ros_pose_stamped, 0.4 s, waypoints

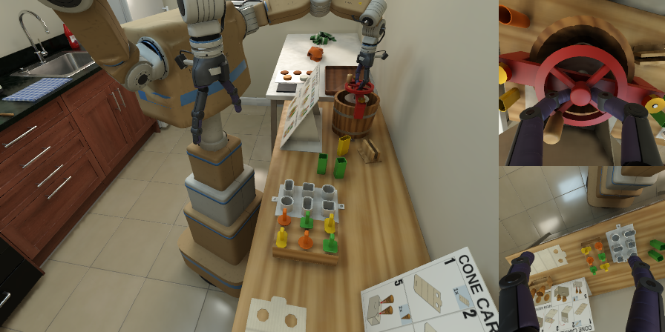R 341 -301 453, 0 0 -100, 0 100 0, 126, tips 0 -74 146, 0 74 147. L 452 517 233, -3 0 -100, 60 -80 -2, 19, tips 0 17 144, 0 -19 145. Base. Camera 704 -683 760, -46 61 -65, 83 56 -6
right_pose: {position: {x: 0.3407, y: -0.3007, z: 0.4533}, orientation: {x: 0.000, y: -1.000, z: 0.000, w: 0.000}}
right_gripper: {position: 0.1261}
right_thumb: {thumb_x: 0.0000, thumb_y: -0.0744, thumb_z: 0.1461}
right_index: {index_x: 0.0000, index_y: 0.0737, index_z: 0.1467}
left_pose: {position: {x: 0.4519, y: 0.5168, z: 0.2326}, orientation: {x: -0.949, y: -0.315, z: 0.014, w: 0.005}}
left_gripper: {position: 0.0193}
left_thumb: {thumb_x: 0.0000, thumb_y: 0.0170, thumb_z: 0.1443}
left_index: {index_x: 0.0000, index_y: -0.0189, index_z: 0.1450}
base: {forward: 0.0000, left: 0.0000, turn_left: 0.000}

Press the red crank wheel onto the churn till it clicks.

right_pose: {position: {x: 0.3418, y: -0.3014, z: 0.4527}, orientation: {x: 0.000, y: -1.000, z: 0.000, w: 0.000}}
right_index: {index_x: 0.0000, index_y: 0.0736, index_z: 0.1468}
left_pose: {position: {x: 0.4513, y: 0.5159, z: 0.2202}, orientation: {x: -0.949, y: -0.314, z: 0.016, w: 0.004}}
left_gripper: {position: 0.0047}
left_thumb: {thumb_x: 0.0000, thumb_y: -0.0186, thumb_z: 0.1226}
left_index: {index_x: 0.0000, index_y: 0.0320, index_z: 0.1080}
base: {forward: -0.0002, left: 0.0001, turn_left: 0.000}
